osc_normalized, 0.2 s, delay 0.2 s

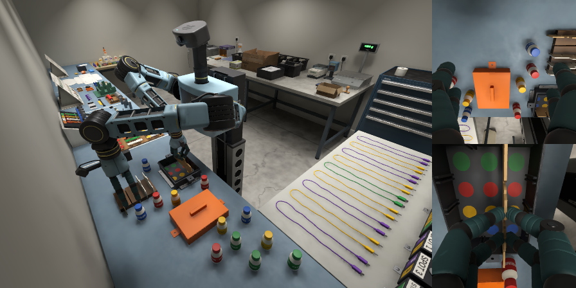R 212 -8 107, -4 0 -100, -100 -2 4, 0, tips 19 -4 130, 19 8 130, -19 7 130, -19 -5 130. L 534 247 305, 0 0 -100, 0 -100 0, 112, tips 19 66 131, 19 -66 131, -19 -66 131, -19 66 131. Base. Camera 563 776 768, -49 -65 -57, -79 62 -3

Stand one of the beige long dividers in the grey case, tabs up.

[0.002, 0.005, -0.038, 0.000, 0.000, 0.000, 1.00, 0.000, 0.000, 0.000, 0.000, 0.000, 0.000, 0.000, 0.000, 0.000, 0.000, 0.000, 0.000, 0.000, 0.000, 0.000, 0.000, 0.000, 0.000, -1.00, 0.000, 0.000, 0.000, 0.000, 0.000, 0.000, 0.000, 0.000, 0.000, 0.000, 0.000, 0.000, 0.000, 0.000, 0.000]
